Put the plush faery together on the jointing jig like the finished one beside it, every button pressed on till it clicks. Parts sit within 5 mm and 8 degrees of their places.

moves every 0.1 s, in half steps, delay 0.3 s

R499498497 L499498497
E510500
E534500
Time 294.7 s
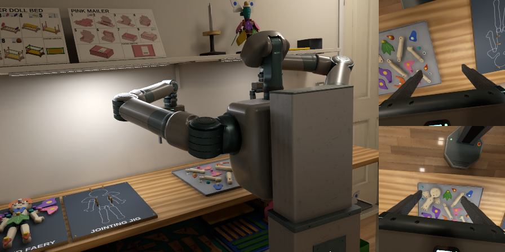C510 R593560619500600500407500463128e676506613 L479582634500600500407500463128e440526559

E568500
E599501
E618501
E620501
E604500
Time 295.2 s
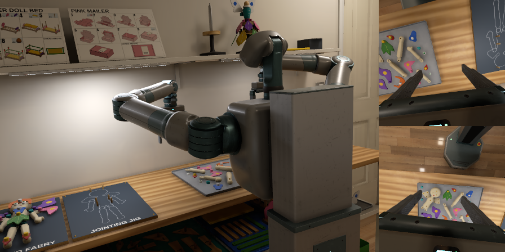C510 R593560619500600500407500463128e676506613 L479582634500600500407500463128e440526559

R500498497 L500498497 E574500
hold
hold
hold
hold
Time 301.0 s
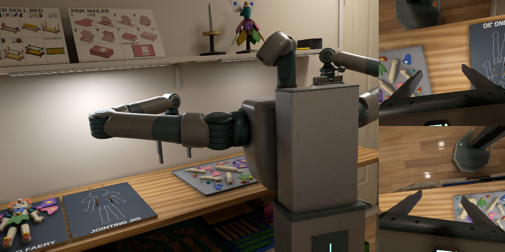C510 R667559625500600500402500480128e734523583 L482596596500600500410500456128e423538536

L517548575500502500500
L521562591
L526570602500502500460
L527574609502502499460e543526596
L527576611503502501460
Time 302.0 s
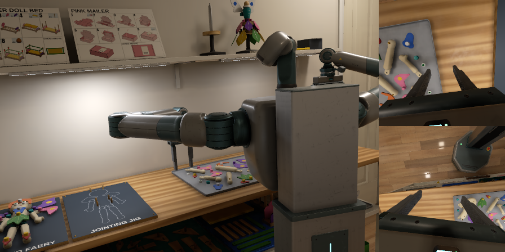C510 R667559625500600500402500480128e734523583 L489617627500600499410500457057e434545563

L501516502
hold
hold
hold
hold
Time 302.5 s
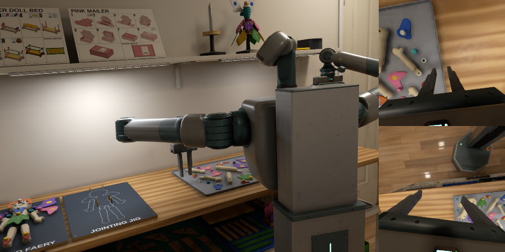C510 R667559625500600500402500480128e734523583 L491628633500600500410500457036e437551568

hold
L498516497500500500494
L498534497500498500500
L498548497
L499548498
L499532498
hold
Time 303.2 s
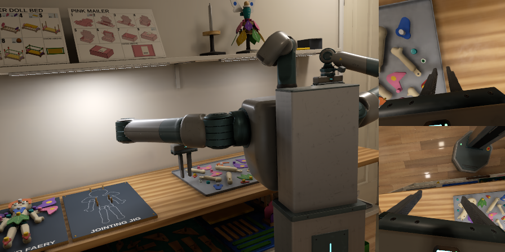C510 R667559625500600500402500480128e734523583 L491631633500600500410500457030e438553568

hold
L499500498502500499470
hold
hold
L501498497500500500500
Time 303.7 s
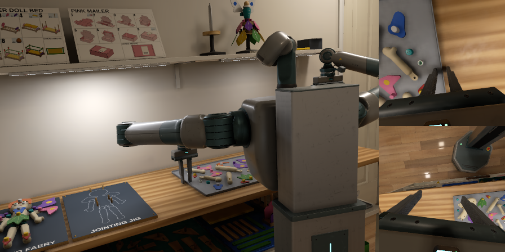C510 R667559625500600500402500480128e734523583 L491637633500600500410500456030e438556568

Le504496507
hold
hold
hold
L489498490
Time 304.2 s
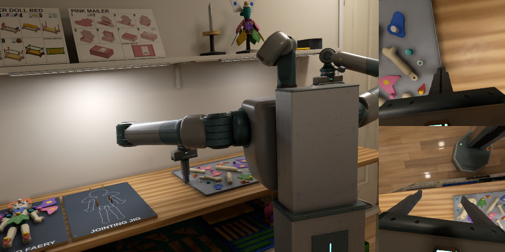C510 R667559625500600500402500480128e734523583 L490638633500600500410500456003e438556568

L477498479
L457498463
L441498450
L425498436
L415498427
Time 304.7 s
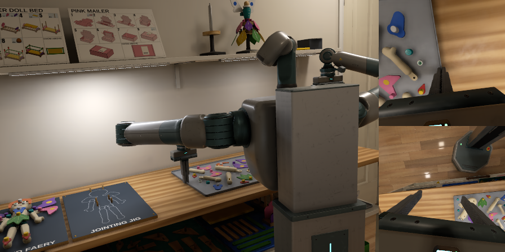C510 R667559625500600500402500480128e734523583 L489638632500600500410500456003e437555566

L406498420e454488399
L404498417e458488394
L404498417e464488397
L407498419e470490398
L414498427
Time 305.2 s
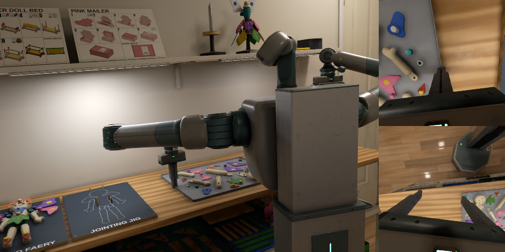C510 R667559625500600500402500480128e734523583 L474638620500600500410501456003e427554549

L424496435
L440496448
L456496462
L476496477
L488496489498500501527
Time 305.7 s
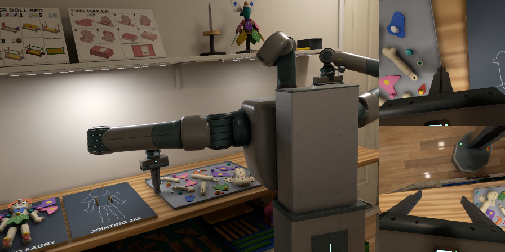C510 R667559625500600500402500480128e734523583 L454638604500600501410501457003e421552527

L498496497
hold
hold
hold
hold
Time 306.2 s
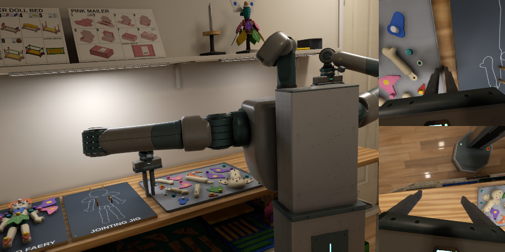C510 R667559625500600500402500480128e734523583 L448637599500600500410500456030e420552521

L501480497
L502458499
L508428502502502499500
L522410508500510500540
L551422520500540500500
L577446531500572500500e508484564
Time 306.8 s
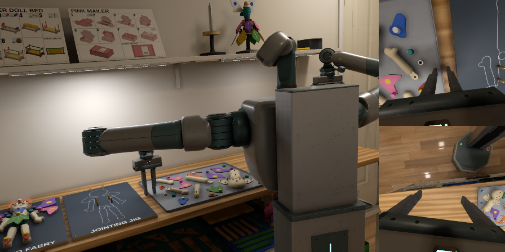C510 R667559625500600500402500480128e734523583 L448635599500600500410500456030e420551520

L597474540500596500500e514488584
L604488543500606500500e519492592
L608496542500610500500e525496598
L609498544500610500500
L609498544500610500500
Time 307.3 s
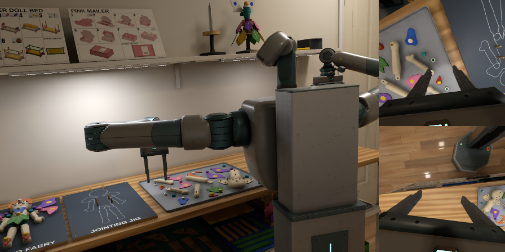C510 R667559625500600500402500480128e734523583 L462621605500600500400500498070e422547532

L608498545500610500500
L608498545502610499500
L608498545502610499500e549498602
L608498542500610500500e555496600
L608498542500610500500e562494600
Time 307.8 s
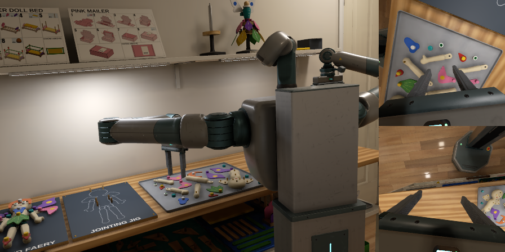C510 R667559625500600500402500480128e734523583 L483621613499600500425500566070e427547549

L608498542500610500500e565498596
L608498545501610497500e569502591
L608498545501610497500e575502590
L606498543502610499500e580502587
L606498543502610499500e582502583
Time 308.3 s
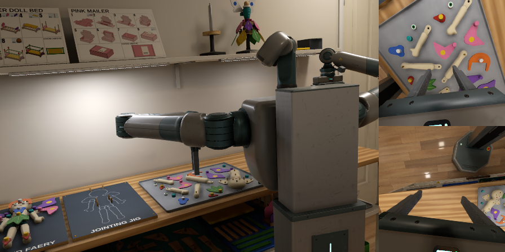C510 R667559625500600500402500480128e734523583 L506621623499600500497500600070e439547571

L605498544502610499500e586500578
L606498543502610499500
L606500543502610499500
L604500543502610499500
L600504540502604499500
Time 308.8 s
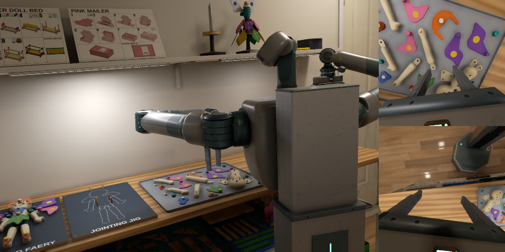C510 R667559625500600500402500480128e734523583 L529621633500600499571500571070e456547589

L577516531502576499500
L551528520502546499500
L523524509
L508514502
hold
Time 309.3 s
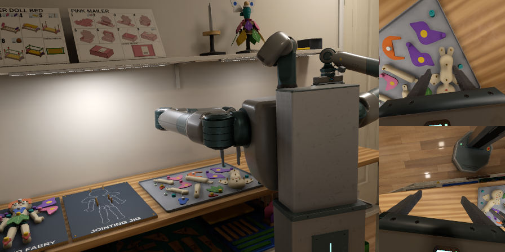C510 R667559625500600500402500480128e734523583 L551622642500600499600500502070e476548602

hold
hold
hold
hold
hold
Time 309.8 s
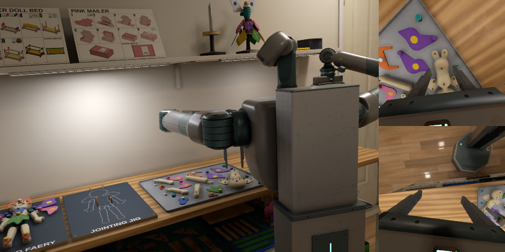C510 R667559625500600500402500480128e734523583 L554625643500600500600500493070e479551604

hold
L498512497
L497526495e507510503
L497542495500502500500
L498548497
L500548496
L501542497
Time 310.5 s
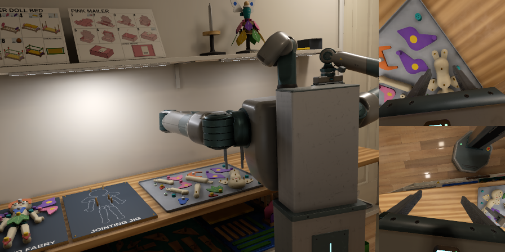C510 R667559625500600500402500480128e734523583 L554627643500600500600500494070e479551604

L499528498
L499512498
hold
L499498498500500500494
hold
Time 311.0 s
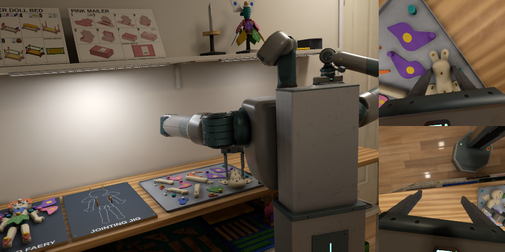C510 R667559625500600500402500480128e734522583 L554637643500600500600500493070e479556603

L499498498500500500494
hold
L498498497500500500494
hold
L498498497500500500494
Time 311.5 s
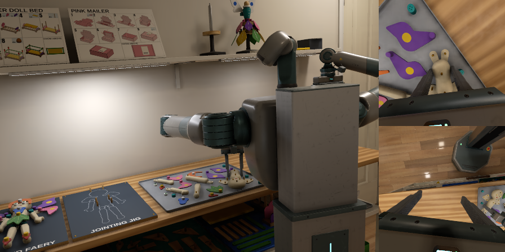C510 R667559625500600500402500480128e734522583 L554637643500600500600500493058e479557603

L499498498
hold
L499498498500500500494
L499498498500500500494
hold
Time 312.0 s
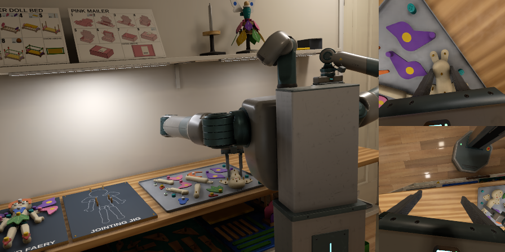C510 R667559625500600500402500480128e734522583 L554637642500600500600500493051e479557603

L499498498501500502494
hold
hold
L499500498502500499494
L499500498502500499494
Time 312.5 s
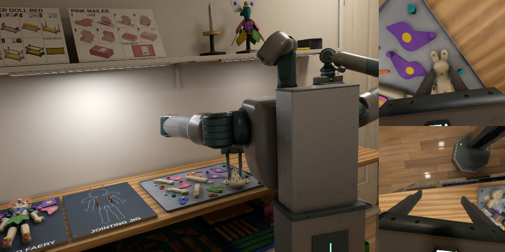C510 R667559625500600500402500480128e734522583 L554637643500600500600500493046e479557604

hold
L499488498500498500500
L499468498500498500494
L495436496500498500500
L485404491500496500500
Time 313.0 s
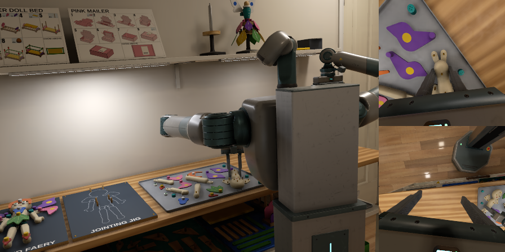C510 R667559625500600500402500480128e734522583 L554637643500600500600500492042e479557603

L454402480500476500494
Re498502504 L411430462500446500494e421456456
L375464450500418500504e391474430
L355486441499404498504e380488413
L348494438497398499504e384500406
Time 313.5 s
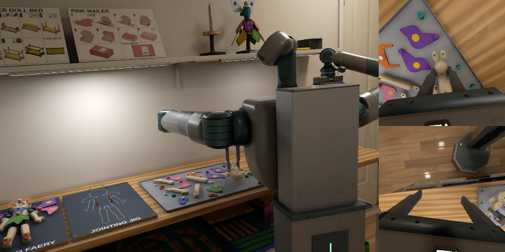C510 R667559625500600500402500480128e734522583 L550622641500600501600500501038e472548600

L348496438497398499504e387502395
L349498440498398501504e395498389
L349500440498396501504
L349498440498396501504
L348498439498396501500
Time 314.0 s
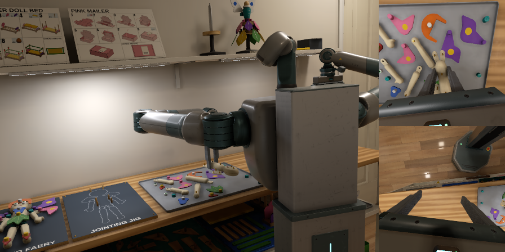C510 R667559625500600500402500480128e734523583 L522619631501600501580499560034e451546584

L348498439498398501504
L348498438500398500500e437502369
L349498440500398500504e447500370
L349498440500398500500e458496372
L349500440498398501504
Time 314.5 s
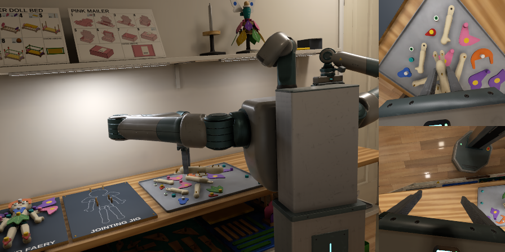C510 R667559625500600500402500480128e734523583 L490620618500600500515500599030e431547557

L349498440498398501500
L349498440498398501504
L351498439501398502500
L350498437501396502504
L350498437501398502500
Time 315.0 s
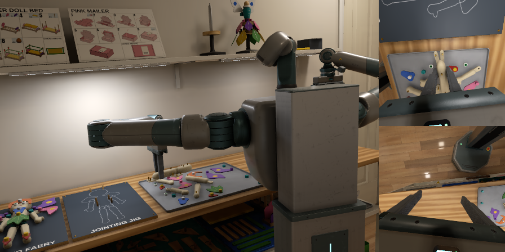C510 R667559625500600500402500480128e734523583 L457620606501600500442500582027e421547529

L349498440498398501504
L349498440498398501500
L355500441498400501500
L363506443501406502504
L391518454501426502500
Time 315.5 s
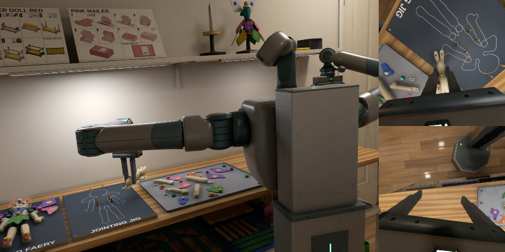C510 R667559624500600500402500480128e734523583 L425620594501600500402501519025e419548509

L432534472499456503500
L469538489
hold
L500510500501500502500
hold
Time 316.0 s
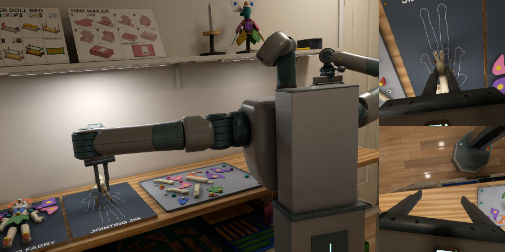C510 R667559624500600500402500480128e734523583 L398623583501600500409501458025e419548501

L502498496
hold
hold
hold
hold
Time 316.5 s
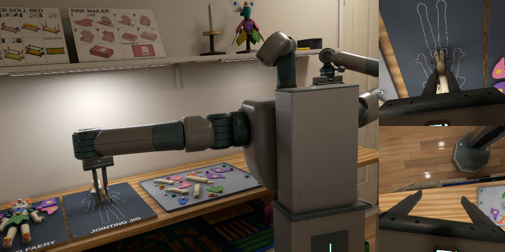C510 R667559625500600500402500480128e734523583 L397626583500600500410500456024e419549501

hold
L504496500
hold
hold
L502496499
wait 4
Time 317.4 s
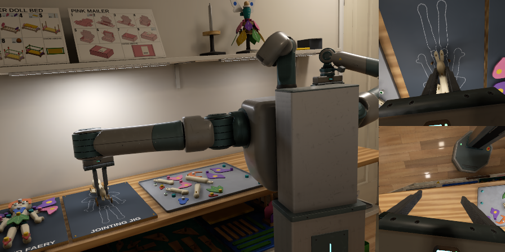C510 R667559625500600500402500480128e734523583 L397626583500600500410500456024e419549501

hold
L502500499500502500500
L503502498500504500500
L505506497
L505510497503504501500
L503514498
L502520499
L502524499500500500500
L502526499
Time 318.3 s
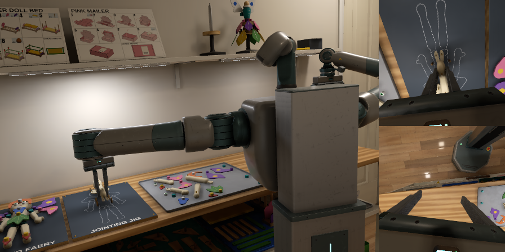C510 R667559625500600500402500480128e734523583 L398627583500600500409500458024e419549501

L502524499
L502518499
L502510499
hold
hold
